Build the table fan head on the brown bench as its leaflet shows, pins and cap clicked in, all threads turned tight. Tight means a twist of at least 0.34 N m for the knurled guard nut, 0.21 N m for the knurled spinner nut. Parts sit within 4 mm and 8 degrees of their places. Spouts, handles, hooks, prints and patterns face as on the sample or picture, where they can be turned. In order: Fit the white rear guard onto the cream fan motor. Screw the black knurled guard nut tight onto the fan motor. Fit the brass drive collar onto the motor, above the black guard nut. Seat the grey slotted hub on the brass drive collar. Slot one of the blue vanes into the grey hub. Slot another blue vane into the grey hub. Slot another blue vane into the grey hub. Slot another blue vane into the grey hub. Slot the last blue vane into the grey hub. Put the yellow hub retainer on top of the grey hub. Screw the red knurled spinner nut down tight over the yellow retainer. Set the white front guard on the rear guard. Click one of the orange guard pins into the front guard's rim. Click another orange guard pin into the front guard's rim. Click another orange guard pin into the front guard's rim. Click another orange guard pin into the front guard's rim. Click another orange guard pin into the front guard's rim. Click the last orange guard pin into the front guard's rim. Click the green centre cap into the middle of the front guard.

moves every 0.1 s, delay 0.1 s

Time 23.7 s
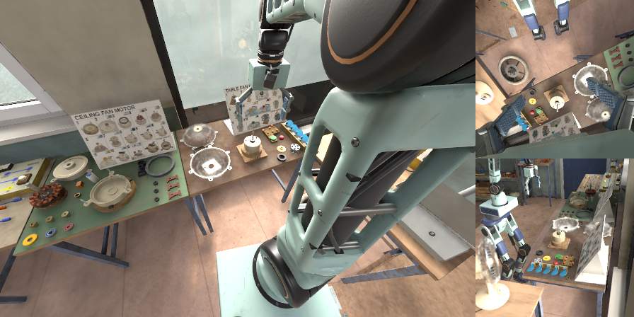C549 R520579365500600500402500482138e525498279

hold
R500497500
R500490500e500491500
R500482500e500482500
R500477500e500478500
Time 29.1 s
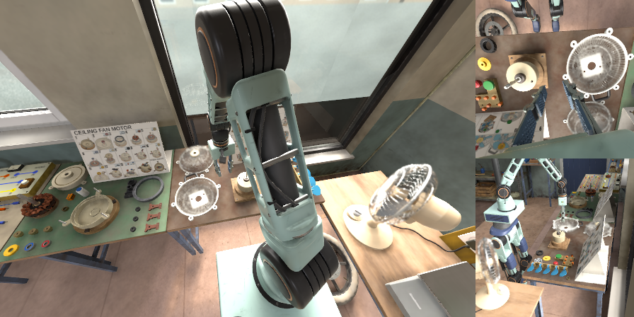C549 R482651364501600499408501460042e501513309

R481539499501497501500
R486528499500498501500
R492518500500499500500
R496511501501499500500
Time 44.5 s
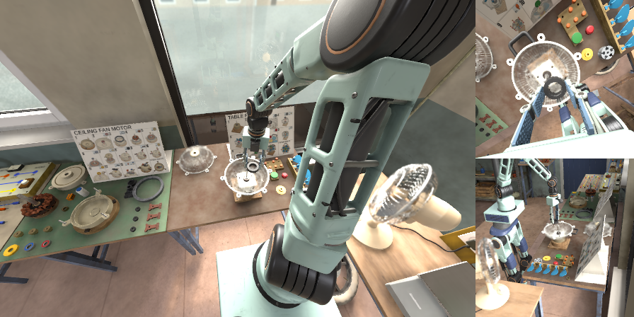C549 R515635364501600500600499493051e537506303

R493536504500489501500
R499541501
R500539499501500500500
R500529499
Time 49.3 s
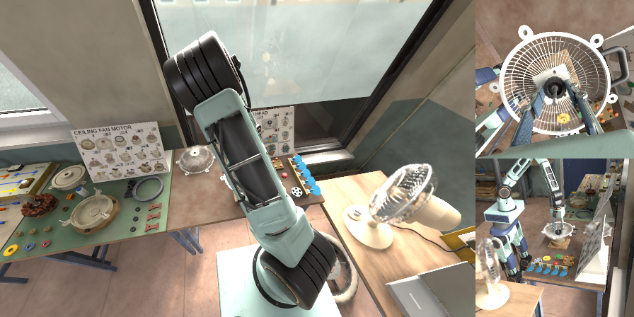C549 R510661366499600500507500600051e488524315

R499499502500557500500
R499499502500557500500
R499499502500557500500e477516495
R498499502501556500500
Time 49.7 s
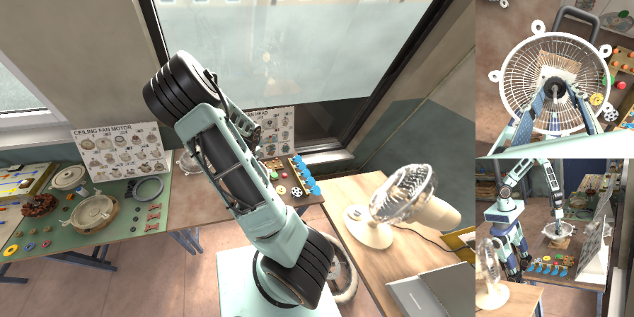C549 R510661366500600500580500560051e479529313

R498499502501546500500
R498498502500534500500
R498498502500519500500
hold
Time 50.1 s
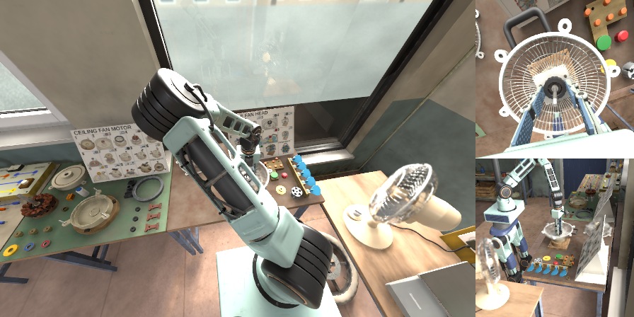C549 R511661366500600499600500503051e472535312

R497498501501501500500
hold
hold
R498498501500500500510
R499498501500498500500
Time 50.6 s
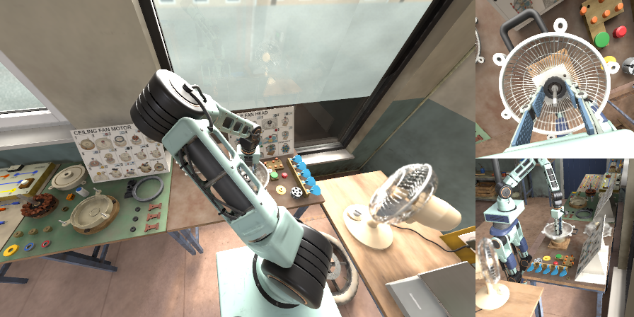C549 R511661366500600500600500500051e471535312

R500498500500486500500
R501500499500473500500e506493501
R501500500500458500500
R500499500500447500500
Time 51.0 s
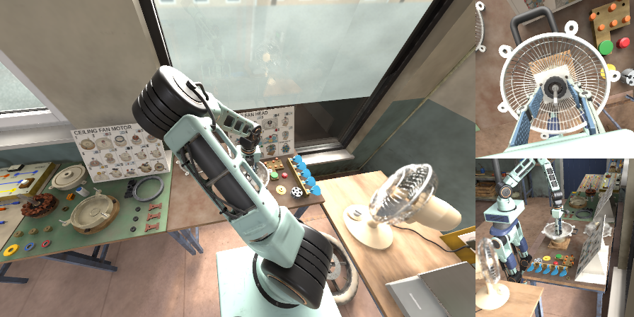C549 R511661366500600500598500521062e473534312

R500499500500444500500
R501499499500443500500
R500500500500442500500e520488503
R500500500500442500500
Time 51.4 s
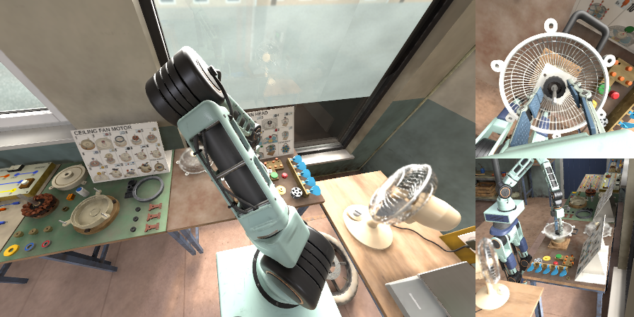C549 R511661366500600500550500586062e482527314

R500500500500442500500
R501500500499443500500
R500500500499443500500
R500500500500443500500
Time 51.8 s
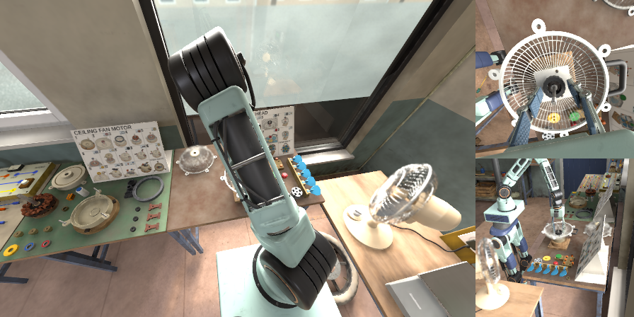C549 R511661366500600500465500594062e491522315

R500500499500443500500
R500500500499442500500e518495504
R500500500499442500500
R500500500500443501500
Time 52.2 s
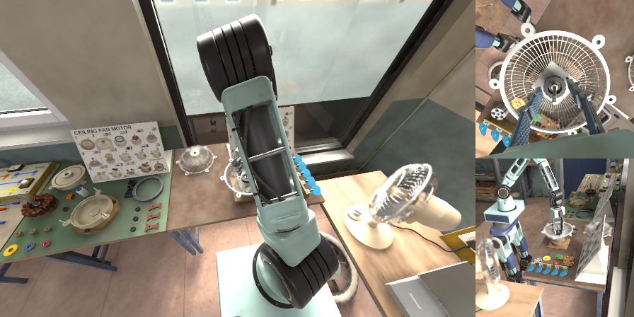C549 R511661366500600500405500533062e500519317

R500500500500443501500
R500500500500443500500
R500500500499443500500
R500500500499443500500
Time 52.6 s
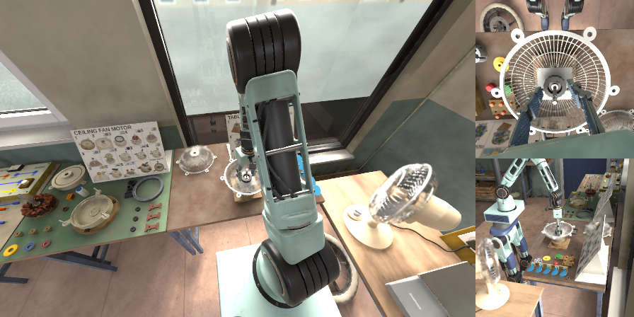C549 R510661366500600500414500448062e509517318

R500500500500442500500e516499503
R500500500500442500500
R500501500500443500500
R500501500500444501500
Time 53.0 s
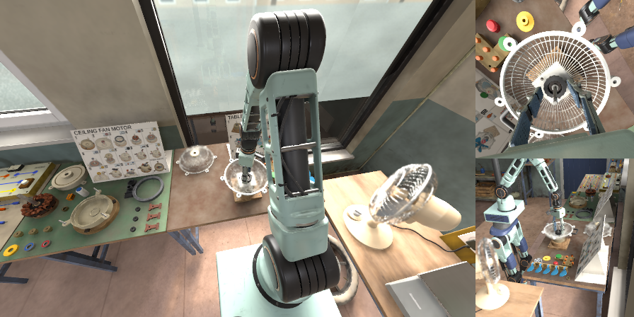C549 R510661366500600500486500401062e517517320

R500500499499443501500
R500500500499442500500
R500500500500442500500
R500500500500442500500e517502503
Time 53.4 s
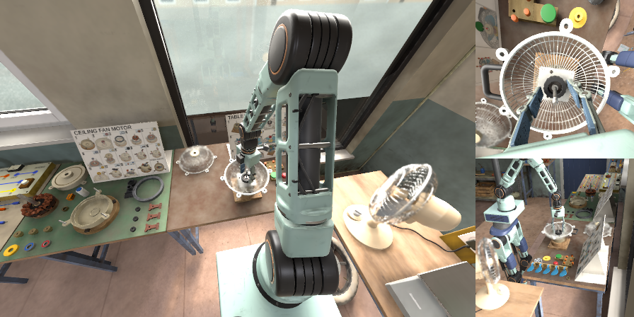C549 R510661366500600500566500425062e526517322

R500500500500443501500
R500500500499444501500
R501500500500454500500
R500501500500466500485e516505503
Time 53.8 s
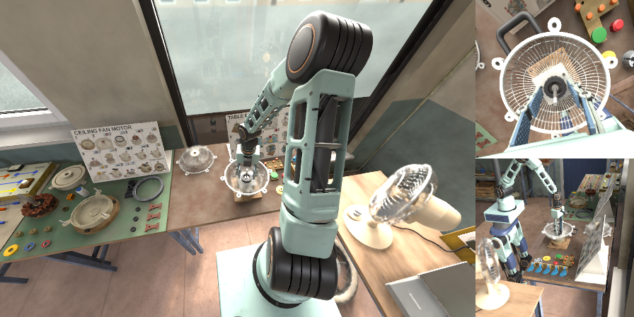C549 R510661366500600500600500503062e535519323

R499501500500481500500
hold
hold
hold
